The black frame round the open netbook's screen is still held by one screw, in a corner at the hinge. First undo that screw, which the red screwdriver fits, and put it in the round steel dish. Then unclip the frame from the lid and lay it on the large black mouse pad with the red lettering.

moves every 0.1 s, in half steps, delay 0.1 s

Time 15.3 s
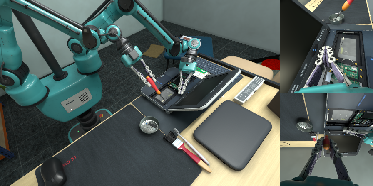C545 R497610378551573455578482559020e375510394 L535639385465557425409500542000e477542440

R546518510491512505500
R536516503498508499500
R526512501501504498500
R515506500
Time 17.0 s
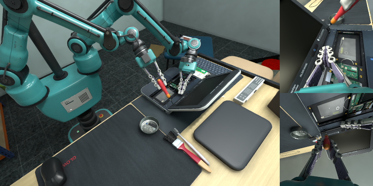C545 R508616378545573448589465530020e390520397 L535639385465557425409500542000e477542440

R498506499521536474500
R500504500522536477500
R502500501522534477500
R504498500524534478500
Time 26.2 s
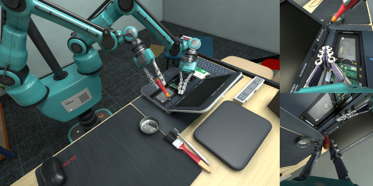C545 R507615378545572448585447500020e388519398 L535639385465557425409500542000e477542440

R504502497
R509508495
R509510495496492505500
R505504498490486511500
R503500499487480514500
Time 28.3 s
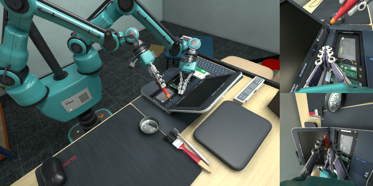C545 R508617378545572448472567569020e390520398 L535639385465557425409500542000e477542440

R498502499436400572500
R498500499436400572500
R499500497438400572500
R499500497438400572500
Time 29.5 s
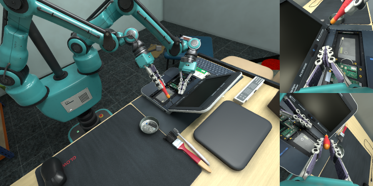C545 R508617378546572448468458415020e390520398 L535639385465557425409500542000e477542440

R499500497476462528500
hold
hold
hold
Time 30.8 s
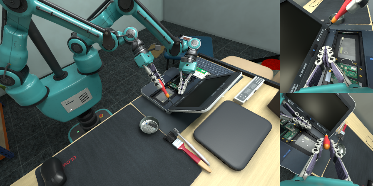C545 R507616378545572448454469417020e389519398 L535639385465557425409500542000e477542440

R499496502566604425500
R498496504566604425500
R498494504566604425500
R497494501566604425500
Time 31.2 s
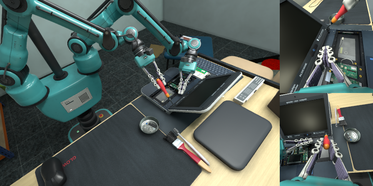C545 R507616379545572448413524458020e389519398 L535639385465557425409500542000e477542440

R497494501566606425500
R497494501568606426500
R500494500568604426500
R500496500566604425500
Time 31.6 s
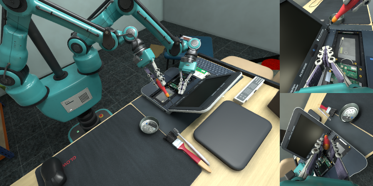C545 R507616379545572448434566535020e389519398 L535639385465557425409500542000e477542440

R501496498566604425500
R498496499566606425500
R498494499566606425500
R499494497566604425500
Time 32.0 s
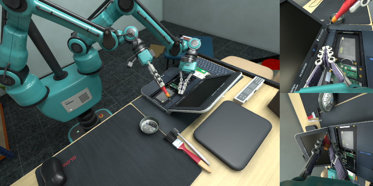C545 R507616379545572448499559581020e389519398 L535639385465557425409500542000e477542440

R499494497567604423500
R497494496567604423500
R495496497569604424500
R495496497568604426500
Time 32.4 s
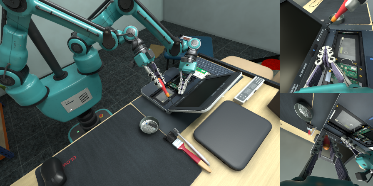C545 R507615379546572448565513575020e389519398 L535639385465557425409500542000e477542440

R496496498568604426500
R496496498563600430500
R496496498546572449500
R496496498524540472500
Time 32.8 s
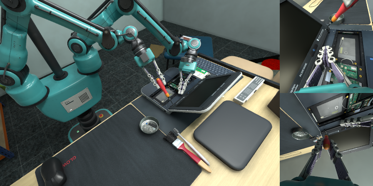C545 R507615378545572448589459520020e388519398 L535639385465557425409500542000e477542440

hold
hold
hold
hold
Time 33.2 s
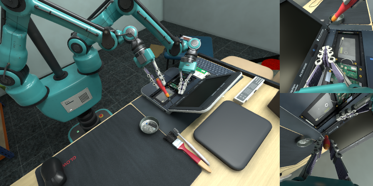C545 R507615378545572448585447500020e388519398 L535639385465557425409500542000e477542440

R504506497
R508512497
R510510498496494505500
R507504499491486509500
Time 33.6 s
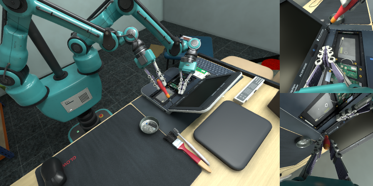C545 R508616378545572448585447500020e389519398 L535639385465557425409500542000e477542440

R503500499489480515500
R502498496486476516500
R501498494486476516500
R499500493483472517500
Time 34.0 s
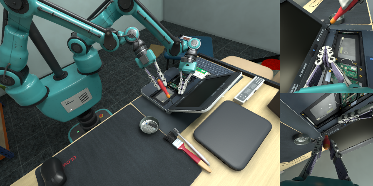C545 R508616378545572447588455513020e390520398 L535639385465557425409500542000e477542440

R497502496470452532500
R496504498455430550500
R499504502444412562500
R503504504439404569500
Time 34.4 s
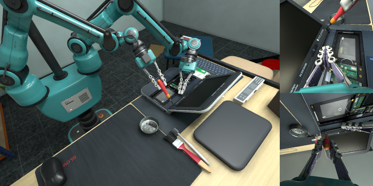C545 R508617378546572448586477545020e390520398 L535639385465557425409500542000e477542440

R505502503438402572500
R505498503438402572500
R504498500438400572500
R502498496438398571500
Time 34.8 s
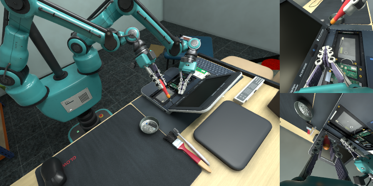C545 R508617378544572447548531582020e391521398 L535639385465557425409500542000e477542440

R500498496438398571500
R497500496437398568500
R496502498437400568500
R496504500437400570500
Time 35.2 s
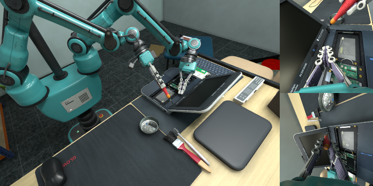C545 R508617378545573448480565573020e390520398 L535639385465557425409500542000e477542440

R497502501437400570500
R498502499436400572500
R498500499438400572500
R499500497438400572500
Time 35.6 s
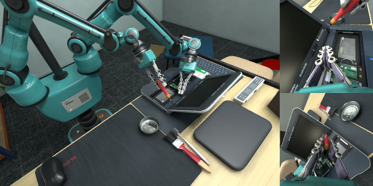C545 R508617378545572447430565529020e390520398 L535639385465557425409500542000e477542440

R499500497438400572500
R497500496438400571500
R497500496438400571500
R498500495438400571500
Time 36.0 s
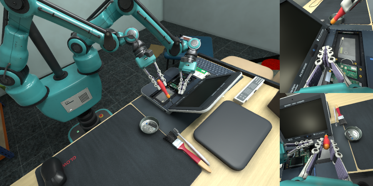C545 R508617378545572447413523456020e390520398 L535639385465557425409500542000e477542440

R500500496438400572500
R500498496438400572500
R500498496438400572500
R500498496440406567500
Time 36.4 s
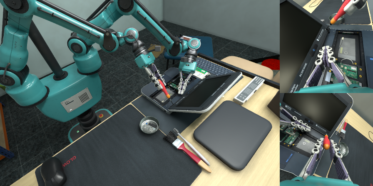C545 R508617378545572448453470417020e390520398 L535639385465557425409500542000e477542440

R499500497458432549500
R499500497477462527500
hold
hold
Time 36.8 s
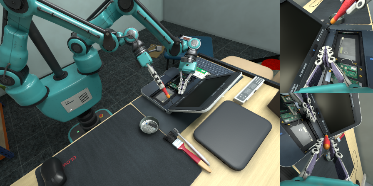C545 R508617378546572448494444418020e390520398 L535639385465557425409500542000e477542440

hold
hold
R497496501
R494492504504506497500
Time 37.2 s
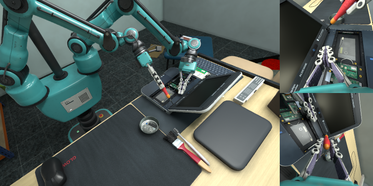C545 R508617378546572448496443418020e390520398 L535639385465557425409500542000e477542440

R494492504522534477500
R494492504542566453500
R495494502556588436500
R496496503562598428500
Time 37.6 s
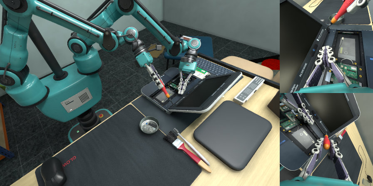C545 R507616378545572448469458415020e389519398 L535639385465557425409500542000e477542440

R496496503565602427500
R496496503566604425500
R496496503568606426500
R499496502566606425500
